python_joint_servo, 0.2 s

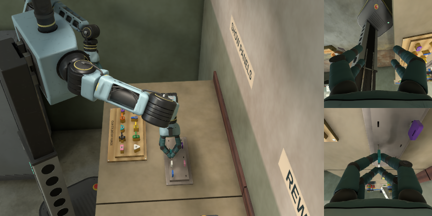R joints 78 59 -119 107 -113 83 -94, 339 -359 65, -22 -41 -88, 88 -47 0, 0, tips 19 -5 130, 19 10 130, -19 5 130, -19 -4 131. L joints 61 78 -97 136 -94 65 9, 230 188 134, -30 -31 -90, 72 -70 0, 64, tips 18 40 131, 19 -40 131, -19 -40 131, -19 40 131. Torso joints 851. Base. Camera -209 -1192 1255, 38 62 -68, 85 -53 -1
right.servo_j([1.360, 1.022, -2.072, 1.865, -1.976, 1.451, -1.648])
right.gripper.move(0.000)
right.move_thumb(0.019, -0.005, 0.130)
right.move_index(0.019, 0.010, 0.130)
right.move_middle(-0.019, 0.005, 0.130)
right.move_ring(-0.019, -0.004, 0.131)
left.servo_j([1.073, 1.357, -1.688, 2.368, -1.638, 1.129, 0.161])
left.gripper.move(0.064)
left.move_thumb(0.018, 0.040, 0.131)
left.move_index(0.019, -0.040, 0.131)
left.move_middle(-0.019, -0.040, 0.131)
left.move_ring(-0.019, 0.040, 0.131)
torso.move(0.851)
base.move(0.000, 0.000, 0.000)

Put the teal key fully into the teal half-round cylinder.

right.servo_j([1.414, 1.033, -2.037, 2.006, -1.933, 1.561, -1.563])
right.move_thumb(0.019, 0.022, 0.111)
right.move_index(0.019, -0.030, 0.098)
right.move_middle(-0.019, -0.033, 0.097)
right.move_ring(-0.019, 0.036, 0.095)
left.servo_j([1.073, 1.358, -1.688, 2.368, -1.638, 1.129, 0.160])
left.gripper.move(0.065)
left.move_middle(-0.019, -0.040, 0.132)
left.move_ring(-0.019, 0.041, 0.131)
